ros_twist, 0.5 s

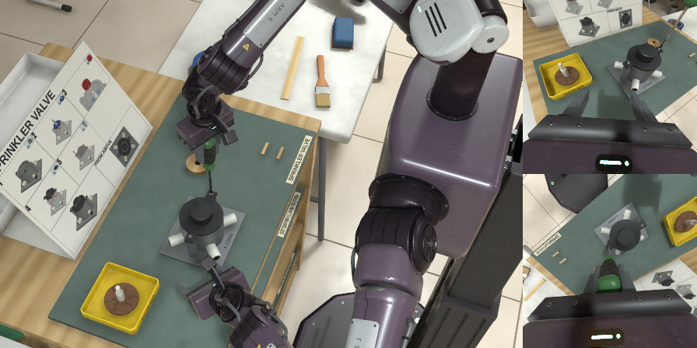R 496 -8 253, 2 -1 -100, 49 87 0, 29. L 422 218 131, 63 -43 -65, -57 -82 0, 76. Base. Camera 91 801 1434, 19 -55 -81, -94 -35 1

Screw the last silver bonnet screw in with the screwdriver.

right_twist: {linear: {x: -0.004, y: -0.002, z: -0.007}, angular: {x: -0.01, y: 0.00, z: -1.70}}
right_gripper: {position: 0.000}
left_twist: {linear: {x: 0.000, y: 0.000, z: 0.000}, angular: {x: 0.00, y: 0.00, z: 0.00}}
left_gripper: {position: 0.076}
cmd_vel: {linear: {x: 0.000, y: 0.000}, angular: {z: 0.000}}
